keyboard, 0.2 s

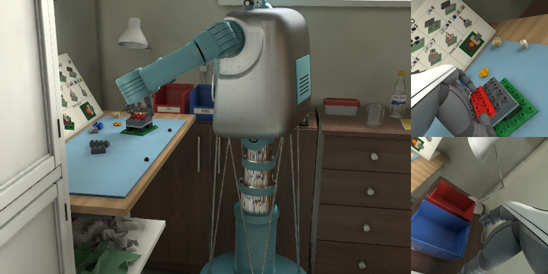R 136 273 2336, 0 100 0, -90 0 43, 96, tips 15 -12 123, 21 106 124, 4 106 125. L -249 496 1864, -1 100 2, 92 2 -40, 29, tips 15 -19 106, 16 -81 107, 6 -45 63. Base. Camera 557, 0 29 96, 100 0 0

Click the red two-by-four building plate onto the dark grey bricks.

L> a3 r11 w2 x15
